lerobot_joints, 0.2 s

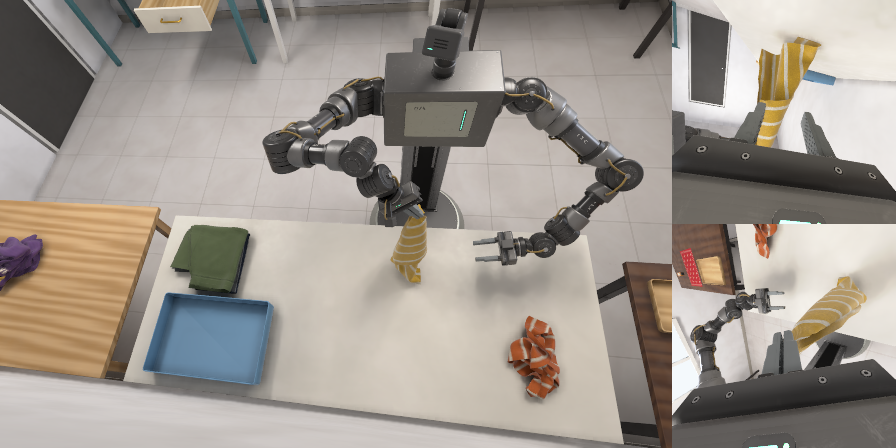R joints 111 32 -80 110 -66 27 -10, 478 -61 1271, 1 57 -82, 23 -80 -55, 2. L joints 54 57 -96 99 -3 36 49, 458 172 954, 9 -98 -20, 100 9 0, 51. Torso joints 821. Base. Camera 979 -124 2270, -41 -15 -90, -10 99 -12
{"right_j1.pos": 111.2, "right_j2.pos": 32.5, "right_j3.pos": -80.0, "right_j4.pos": 110.1, "right_j5.pos": -65.8, "right_j6.pos": 26.8, "right_j7.pos": -9.8, "right_grip.pos": 2, "left_j1.pos": 54.3, "left_j2.pos": 56.8, "left_j3.pos": -95.6, "left_j4.pos": 99.1, "left_j5.pos": -2.8, "left_j6.pos": 36.5, "left_j7.pos": 48.8, "left_grip.pos": 46, "t1.pos": 820.9, "forward.pos": 0.0, "left.pos": 0.0, "turn_left.pos": 0.0}

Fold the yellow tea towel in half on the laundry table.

{"right_j1.pos": 110.6, "right_j2.pos": 32.6, "right_j3.pos": -79.0, "right_j4.pos": 109.5, "right_j5.pos": -66.5, "right_j6.pos": 27.0, "right_j7.pos": -1.1, "right_grip.pos": 3, "left_j1.pos": 53.0, "left_j2.pos": 56.9, "left_j3.pos": -95.0, "left_j4.pos": 100.4, "left_j5.pos": -1.2, "left_j6.pos": 34.4, "left_j7.pos": 48.7, "left_grip.pos": 46, "t1.pos": 820.9, "forward.pos": -0.1, "left.pos": 0.0, "turn_left.pos": 0.0}
